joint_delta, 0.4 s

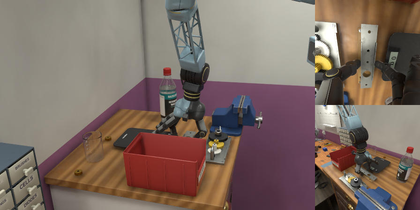R joints -5 70 -37 119 -70 -35 79, 545 -260 31, 13 -5 -99, 95 -29 14, 36, tips 0 -30 176, 30 121 160, 0 29 178, -30 123 158. Torso joints 805. Camera 588 925 643, 5 -93 -36, -100 -3 -5

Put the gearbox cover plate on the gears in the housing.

R499493498504494501502483t500521493i500487509m500470489r500487510
